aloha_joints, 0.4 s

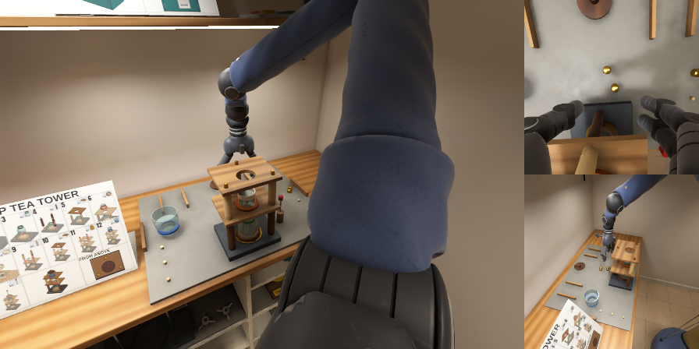R joints -8 127 -20 110 -50 25 -112, 530 -729 986, 0 0 -100, -68 -74 0, 81, tips 0 -53 176, 15 51 178, -15 51 178. Torso joints 645. Base. Head -62 32. Camera 95 -88 1483, 40 -75 -53, -88 -47 0
[-0.141, 2.219, -0.346, 1.921, -0.875, 0.431, -1.959, 0.53, 0.000, -0.053, 0.176, 0.015, 0.051, 0.178, -0.015, 0.051, 0.178, 0.645, 0.000, 0.000, 0.000, -1.083, 0.557]

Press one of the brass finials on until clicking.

[-0.230, 2.131, -0.349, 1.919, -0.824, 0.310, -1.958, 0.54, 0.000, -0.053, 0.176, 0.015, 0.051, 0.178, -0.015, 0.051, 0.178, 0.645, 0.000, 0.000, 0.000, -1.080, 0.558]
